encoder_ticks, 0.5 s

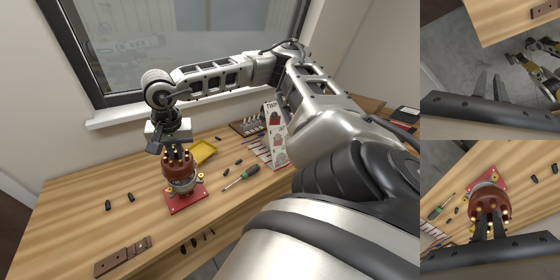R joints 111 52 -106 122 -87 87 -75, 392 -207 207, 13 -10 -99, 60 80 0, 13. L joints 113 77 -110 128 -84 89 1, 332 300 187, -1 0 -100, -75 -66 1, 16. Torso joints 478. Base. Head -45 38. Camera 101 -61 504, 56 -56 -61, -71 -71 0
3314,2638,842,3434,1054,3032,1200,13,3329,2923,802,3501,1090,3060,2057,16,478,0,0,2048,1535,2480

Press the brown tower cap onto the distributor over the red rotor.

3312,2645,816,3457,1038,3010,1220,0,3328,2923,801,3501,1088,3059,2057,16,479,0,0,2048,1535,2480
